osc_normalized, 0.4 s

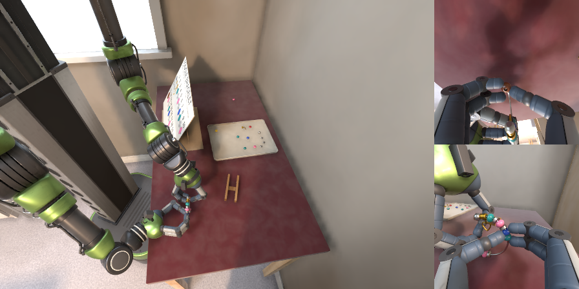R 465 -97 64, 80 60 1, 59 -79 16, 5, tips 0 -11 128, 12 11 130, -12 11 131. L 439 -42 35, 9 -25 -97, 99 13 6, 6, tips 0 13 129, 12 -13 132, -12 -8 130. Base. Camera 625 -303 732, -20 61 -77, 94 35 2

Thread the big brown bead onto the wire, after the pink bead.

[0.000, 0.000, 0.000, 0.000, 0.000, 0.000, 1.00, 0.000, 0.000, 0.000, 0.000, 0.000, 0.000, 0.000, 0.000, 0.000, 0.000, 0.000, 0.000, 0.000, 0.000, 0.000, 0.97, 0.000, 0.000, 0.000, 0.000, 0.000, 0.000, 0.000, 0.000, 0.000, 0.000, 0.000, 0.000]
